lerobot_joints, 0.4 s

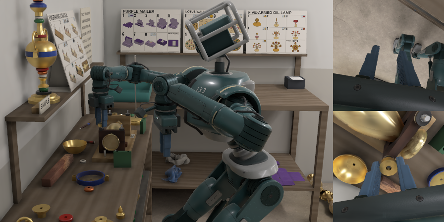R joints 97 45 -85 100 -83 99 -156, 464 -199 900, 0 0 -100, -53 85 0, 27. L joints 105 78 -79 126 -72 109 -129, 321 321 950, -1 0 -100, 0 -100 0, 32. Torso joints 257. Base. Camera 639 1586 1420, -24 -94 -25, -97 24 1
{"right_j1.pos": 97.0, "right_j2.pos": 44.7, "right_j3.pos": -85.4, "right_j4.pos": 100.0, "right_j5.pos": -83.2, "right_j6.pos": 98.6, "right_j7.pos": -156.3, "right_grip.pos": 25, "left_j1.pos": 104.7, "left_j2.pos": 77.9, "left_j3.pos": -78.8, "left_j4.pos": 125.6, "left_j5.pos": -71.8, "left_j6.pos": 109.0, "left_j7.pos": -128.9, "left_grip.pos": 29, "t1.pos": 256.6, "forward.pos": 0.0, "left.pos": 0.0, "turn_left.pos": 0.0}

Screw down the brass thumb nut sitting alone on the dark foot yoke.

{"right_j1.pos": 97.1, "right_j2.pos": 44.9, "right_j3.pos": -85.8, "right_j4.pos": 100.1, "right_j5.pos": -83.1, "right_j6.pos": 98.1, "right_j7.pos": -112.9, "right_grip.pos": 0, "left_j1.pos": 104.7, "left_j2.pos": 77.9, "left_j3.pos": -78.8, "left_j4.pos": 125.6, "left_j5.pos": -71.8, "left_j6.pos": 109.1, "left_j7.pos": -128.9, "left_grip.pos": 29, "t1.pos": 256.5, "forward.pos": -0.1, "left.pos": 0.0, "turn_left.pos": 0.0}
